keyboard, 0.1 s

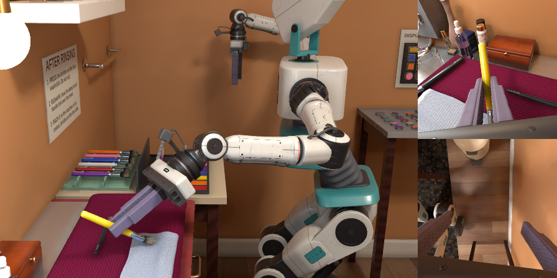R 122 366 2137, 0 100 0, 17 0 99, 128. L -184 459 921, -73 53 -43, -50 0 86, 13. Base. Camera 580, 0 28 96, 100 -1 0

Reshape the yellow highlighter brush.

L> d1 r11 w4 e1 x13
